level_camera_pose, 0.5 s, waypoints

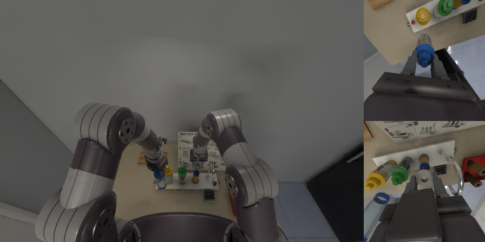R 92 775 418, 1 100 -1, 100 -1 -1, 42. L -114 666 327, 0 100 -1, 85 -1 -52, 36. Base. Camera 1015, 0 70 71, 100 0 0
R523694354501600499600499499042 L472667332500600499585499448036 B500500500

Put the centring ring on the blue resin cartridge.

R523701352501600500600499499032 L472666332500600499585499448000
